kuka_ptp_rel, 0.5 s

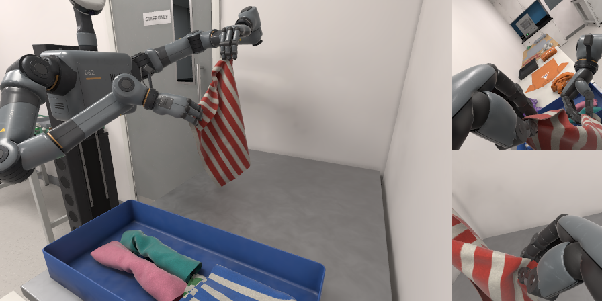R joints 22 39 -37 137 21 -59 100, 508 25 1110, 13 84 -52, 99 -15 1, 0, tips 18 45 120, 24 58 124, 6 58 123, -13 54 121. L joints 107 80 -102 82 -9 69 102, 560 149 1288, 3 -38 -92, -7 92 -38, 0, tips 17 -40 123, 24 -56 124, 6 -55 124, -13 -51 121. Torso joints 689. Base. Camera 975 -640 1260, -45 83 -32, 88 47 0

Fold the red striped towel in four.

L: GRIP(0.2)
